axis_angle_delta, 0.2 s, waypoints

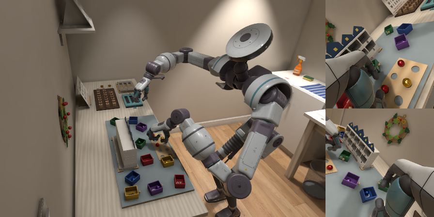R 659 -330 152, 12 7 -99, 85 50 14, 18, tips 24 32 133, 25 85 135, 9 55 92. L 629 4 51, 3 -1 -100, -87 50 -3, 17, tips 24 -32 133, 26 -84 135, 9 -54 93. Base. Camera 972 1013 909, -29 -81 -51, -95 31 5

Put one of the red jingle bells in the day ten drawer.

right gripper: 1.8; thumb: 0.0 0.0 0.0; index: 0.1 0.0 -0.1; middle: 0.0 0.0 0.0
left position: 0.0 0.0 -0.8; gripper: 1.7; thumb: 0.0 0.0 0.0; index: 0.0 0.0 0.0; middle: -0.1 0.0 0.0
base: 0.0 0.0 0.0
